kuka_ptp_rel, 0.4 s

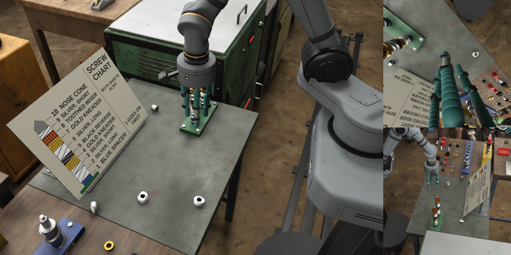R joints 44 -53 25 122 -10 39 101, 478 -62 194, 0 0 -100, -98 21 0, 47. Torso joints 820. Base. Camera 265 612 841, 23 -67 -70, -95 -32 -1

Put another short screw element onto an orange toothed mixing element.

PTP_REL {A1 -2.71, A2 -11.54, A3 6.54, A4 4.65, A5 3.18, A6 -12.90, A7 11.77}
